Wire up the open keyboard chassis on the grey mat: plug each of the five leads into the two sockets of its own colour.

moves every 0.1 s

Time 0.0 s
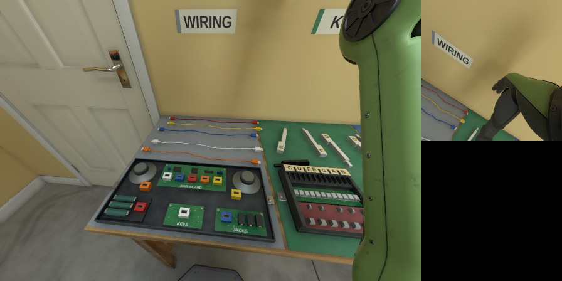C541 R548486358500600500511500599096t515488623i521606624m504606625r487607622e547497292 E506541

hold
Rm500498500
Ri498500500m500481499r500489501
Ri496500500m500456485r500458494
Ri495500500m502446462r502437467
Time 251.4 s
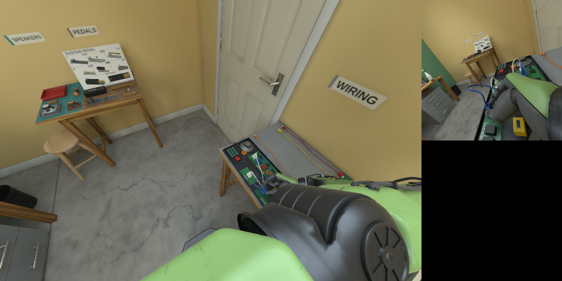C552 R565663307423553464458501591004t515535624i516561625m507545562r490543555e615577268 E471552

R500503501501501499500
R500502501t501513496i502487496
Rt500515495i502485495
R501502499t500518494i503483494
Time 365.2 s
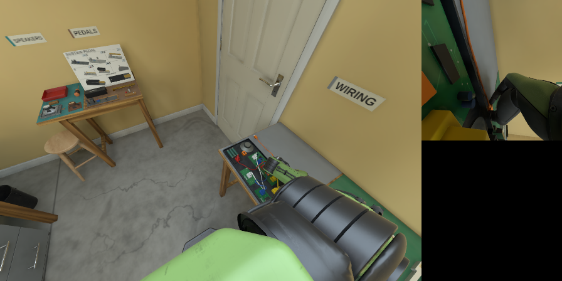C552 R614674312543567440587487548003t507536622i515564625m507543574r490540566e597608269 E471552

Rt508498502i500496500
Rt508500501i501496499
Rt507511497i502487496m500500498r500500498
Rt507520492i504479491m500500497r500500497
R502500497t506521491i504477490m500500497r500500497
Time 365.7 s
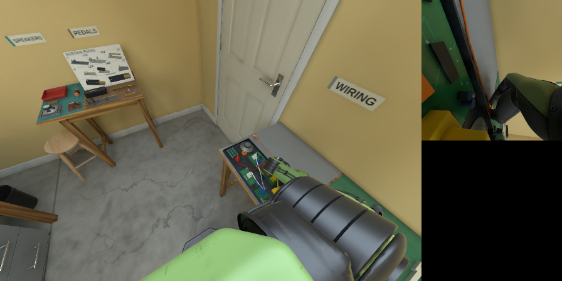C552 R614673312543567440587487548001t510537623i516562625m507544572r490540564e597608269 E471552

R502499498t505522491i504476490m500500497r500500497
R501496498500500499500i504477491m500500497r500500497
R500491499500499498500t505520493i503481493m500500497r500500497
R500487500500499497500t505513496i502489497m500500497r500501497
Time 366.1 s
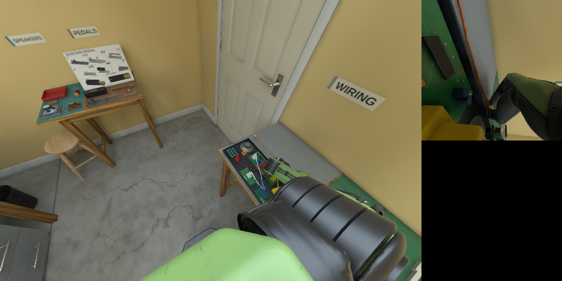C552 R614672311545566440586486549001t509536623i516560625m507544568r490540560e598607268 E471552

R500487500501497497500t505510497i502492498m500500497r500501497
R499488499501495498500m500500497
R499490499501495499500t503510497i501490497m500500497r500501498
hold
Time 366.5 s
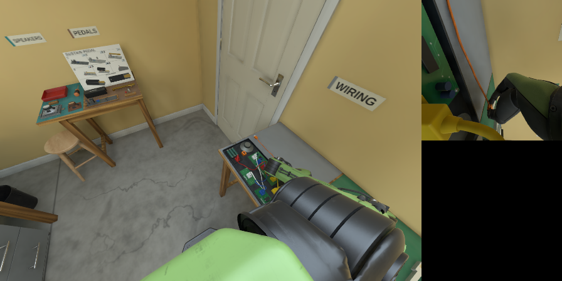C552 R614667311550566444583483553002t510536623i516561625m507544565r490542557e601603268 E471552

Rm500501498r500501499
hold
hold
hold
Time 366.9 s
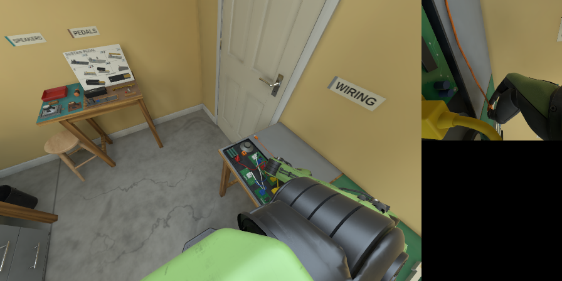C552 R614667311550566444583483553002t510536623i516561625m507545563r490543556e602603268 E471552

R510495507507501497500
R520490514512501494500
R529485520508499492500
R533483523500495493500
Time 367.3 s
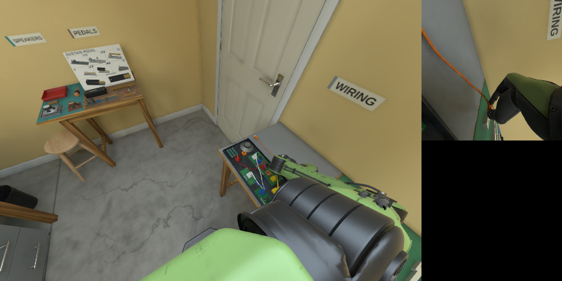C552 R624662318556567451580470551002t510536623i516561625m507545563r490543556e604599271 E471552

R530486528494487496500t502510497r500501500
R525492530490479500500
R522501526489475503500t502511497i502489497
R521508521490474505500t503514495i502486495
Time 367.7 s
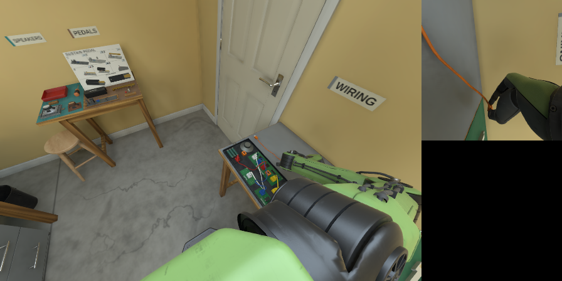C552 R635660329569561461561480577002t508536623i516561625m507545563r490543556e609589275 E471552

R517511516492476505500t503516494i502484494
R512510511492478505500t504519493i502483493
R508510508493483505500t506521492i503481492
R506510506495488505500t507518494i503483494
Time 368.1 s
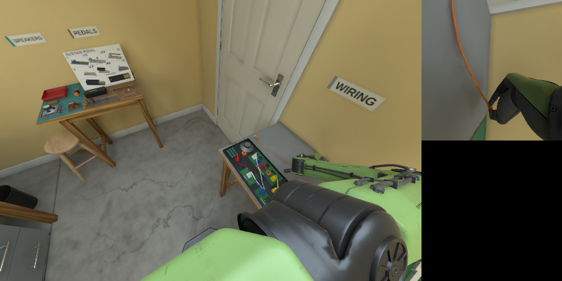C552 R640664335573563475538493592000t505537622i516559624m507545563r490544556e613580277 E471552

R503511503497494504500t507511497i501491497
R500510500498499503500t507509498i500493498
R499507499
hold
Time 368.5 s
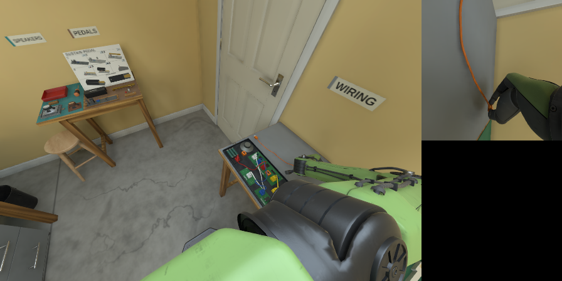C552 R641668335572565475535497593002t508536623i516561625m507545563r490544556e612582276 E471552

Rt504510497
hold
R500500500
R500504500500501501500
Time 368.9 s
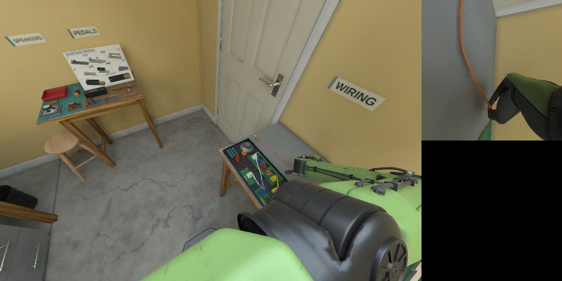C552 R641668335571565475536497593002t509536623i516561625m507545563r490544556e612582276 E471552

R500508501499501502500
R500509500
R500508500499500502500
R500506500
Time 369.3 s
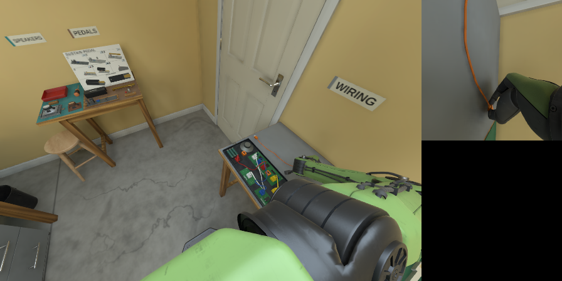C552 R641672335569567473536500593002t509536623i516561625m507545563r490544556e611586274 E471552

R500504500t502508498i501493498
R499502500500501500500t501503499i501498499
Rt500499500i500501500
Rt500498500i499502500
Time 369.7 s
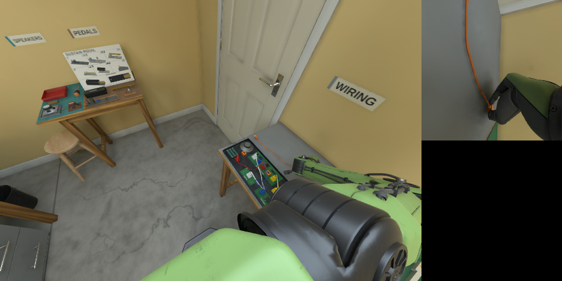C552 R641673335569567472537500593004t508534623i516562625m507545563r490544556e610587274 E471552

R500500500t500497500i499503500
Rt501496500i500504500
Rt504494501m500499505r500498504
Rt505495501m500499506r500497506
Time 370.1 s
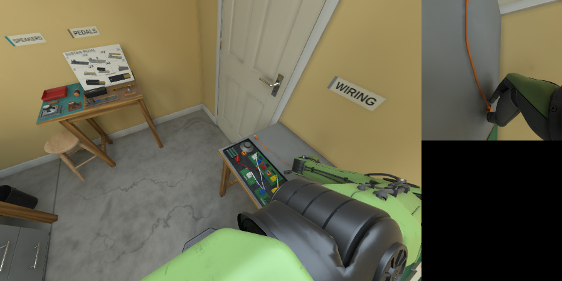C552 R641673335569567472537500593011t510529624i515566625m507544565r490542558e610587274 E471552

R500498500t505497501m499500507r500497507
R498493501501499498500t503498500m499500502r500499505
R497487501501499497500t502499500m500500502r500500504
R495484502502499497500m500500502
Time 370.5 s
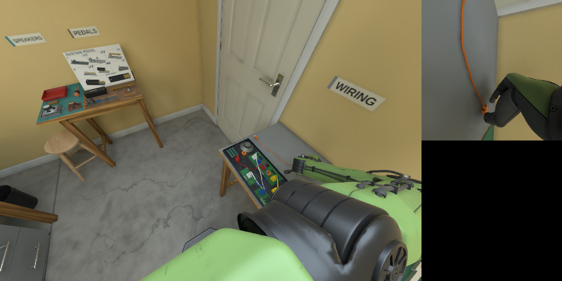C552 R640669336571566474536498593014t515527624i516567625m506544570r490540565e611585275 E471552

R495484501502499497500
R495487501501499497500m500500502
R496491500501499498500m500500502
Rm500500502
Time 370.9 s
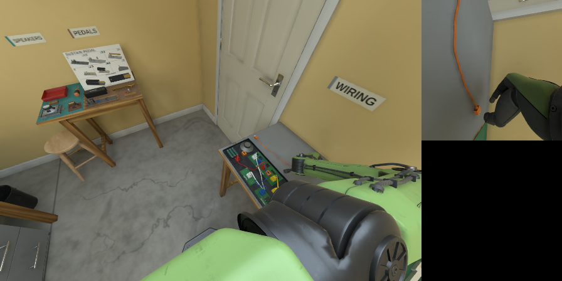C552 R638664336573564477535495594014t515527624i516567625m506543572r490540566e613579277 E471552

Rm500500502
hold
hold
R501492500500499497500
R502484499500497494500
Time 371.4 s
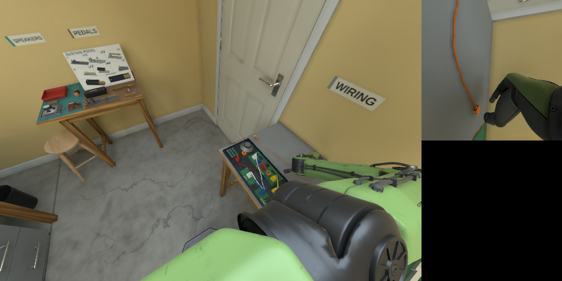C552 R639663336574563477534494594014t515527624i516567625m506543574r490540566e613578278 E471552

R502484499499497494500
R501488499499498495500
hold
R500498499
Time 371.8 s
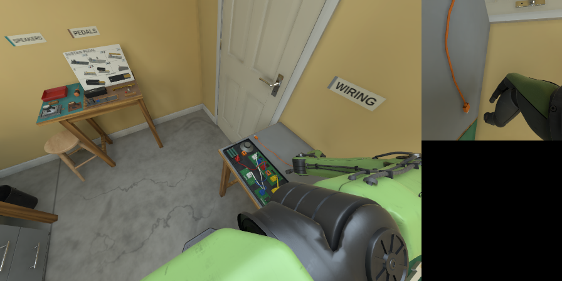C552 R639658336579557479530493595014t515527624i516567625m506543574r490540566e614572281 E471552

hold
hold
hold
R499504500e500504501
R500511500e500511501
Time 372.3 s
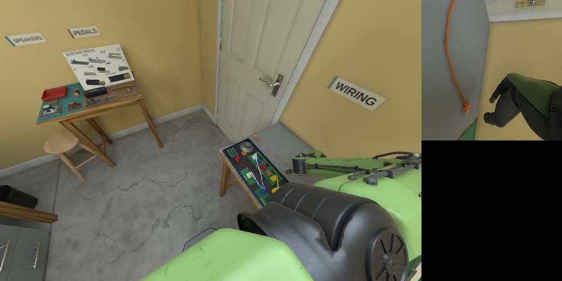C552 R639658336579557479531493595014t515527624i516567625m506543574r490540566e614572281 E471552

R500515500e500515501
R500513500e500513501
hold
hold
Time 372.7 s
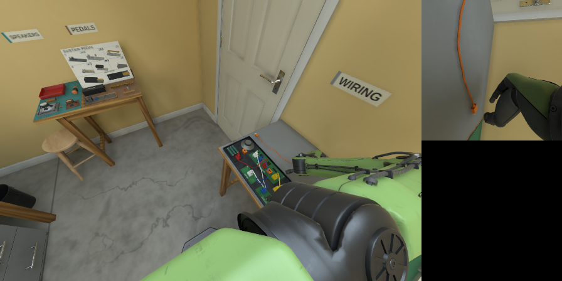C552 R639658335579557479531493595014t515527624i516567625m506543574r490540566e614572281 E471552

hold
hold
hold
R500504500500500501500
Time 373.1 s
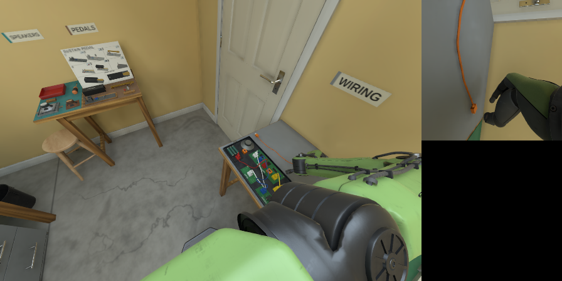C552 R639658336579557479531493595014t515527624i516567625m506543574r490540566e614572281 E471552

R500507500499501502500
R500506500
hold
hold
hold
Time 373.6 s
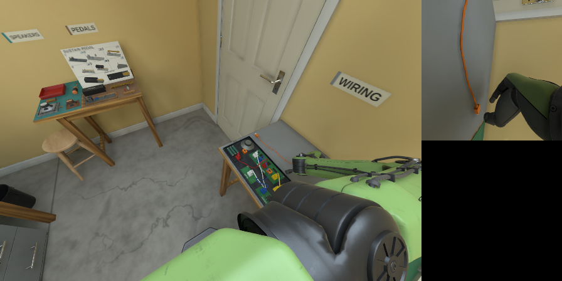C552 R639660336578559477532494595014t515527624i516567625m506543574r490540566e614575280 E471552

R501504499500500501500
R502510499499500503500
R503513498499501504500
R503513498499501503500
